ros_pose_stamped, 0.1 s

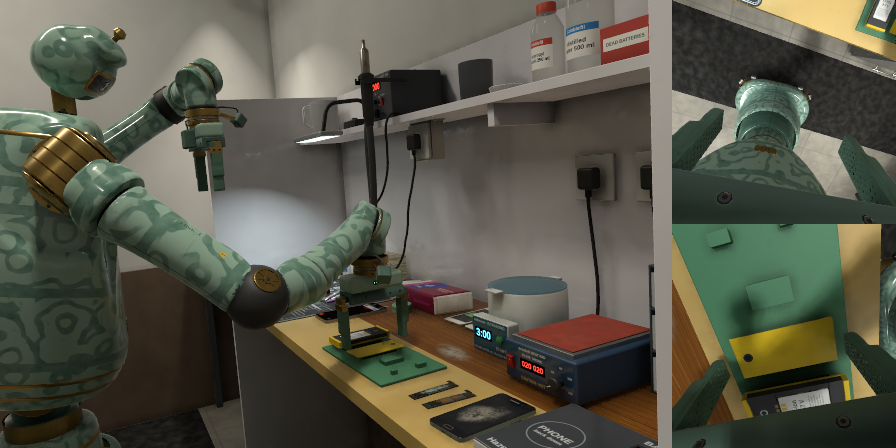R 556 -261 790, 0 1 -100, -100 6 0, 110. L 347 -6 1093, 0 0 -100, 0 -100 0, 110. Camera 49 -1081 1103, 47 88 -10, 87 -48 -8
right_pose: {position: {x: 0.5556, y: -0.2611, z: 0.7895}, orientation: {x: -0.685, y: 0.728, z: 0.003, w: 0.002}}
right_gripper: {position: 0.1096}
left_pose: {position: {x: 0.3471, y: -0.0055, z: 1.0931}, orientation: {x: -1.000, y: 0.000, z: -0.001, w: 0.000}}
left_gripper: {position: 0.1100}

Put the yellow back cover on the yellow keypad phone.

right_pose: {position: {x: 0.5550, y: -0.2603, z: 0.7841}, orientation: {x: -0.686, y: 0.728, z: 0.002, w: 0.002}}
left_pose: {position: {x: 0.3471, y: -0.0054, z: 1.0930}, orientation: {x: -1.000, y: 0.000, z: -0.001, w: 0.000}}
